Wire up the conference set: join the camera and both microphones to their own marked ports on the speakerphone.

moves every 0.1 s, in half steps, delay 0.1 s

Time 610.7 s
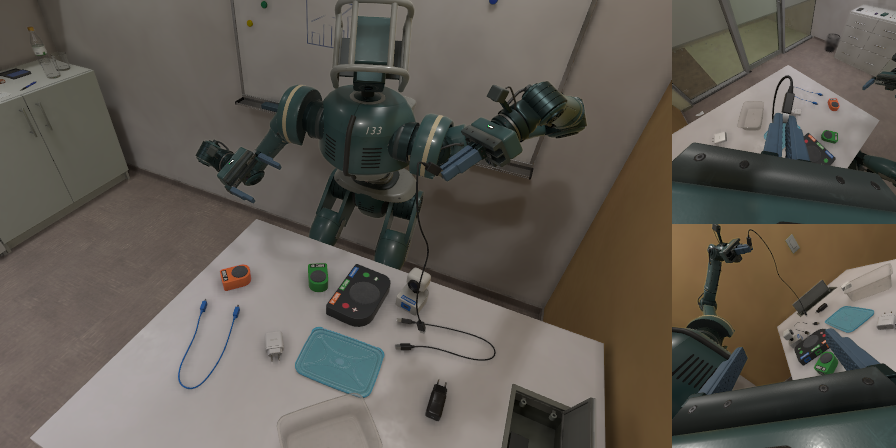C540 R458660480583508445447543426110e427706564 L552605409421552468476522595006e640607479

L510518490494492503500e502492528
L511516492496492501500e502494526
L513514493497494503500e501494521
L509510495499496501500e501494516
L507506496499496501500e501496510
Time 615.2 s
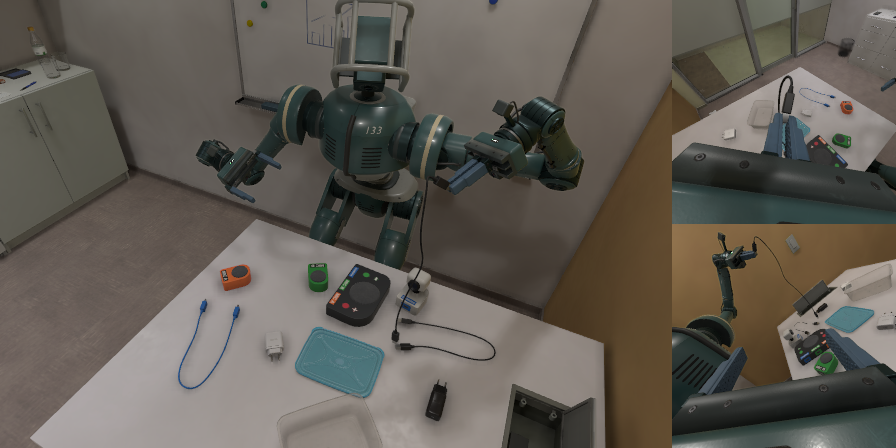C540 R458660480583508445447543426110e427705564 L556610407422548460469526591006e642634464

L500500500
hold
Le496502496
hold
hold
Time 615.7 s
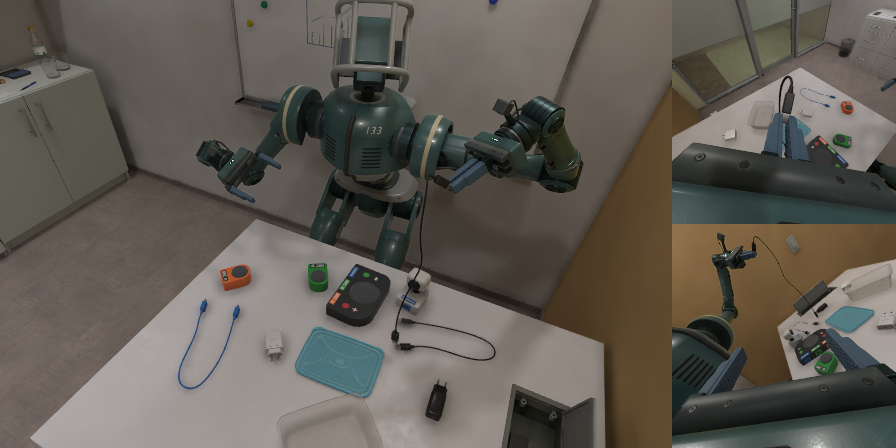C540 R458660480583508445447543426110e427706564 L556610407422548460469526591006e642635463

hold
hold
L500502500499500504500
L499506501497502508500
L497510500495504515500
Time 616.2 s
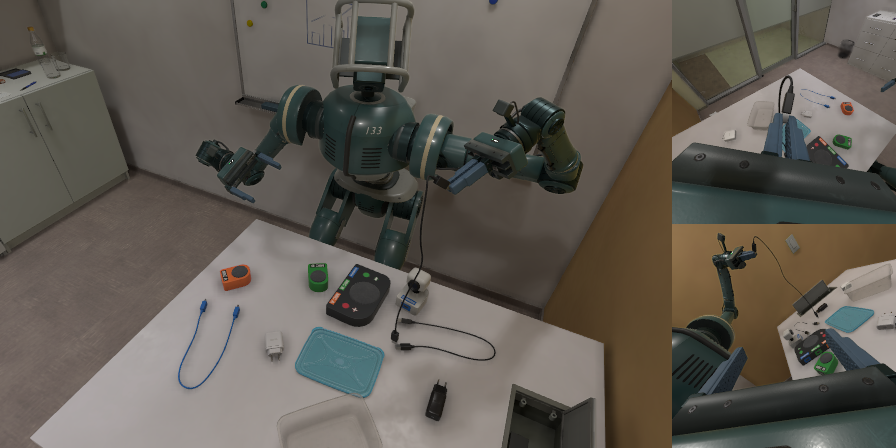C540 R458660480583508445447543427110e427706564 L556610407421546459468526591006e642636463

L497512500494506520500
L499510501494506520500
L499506501496504513500
L499502501497502506500
hold
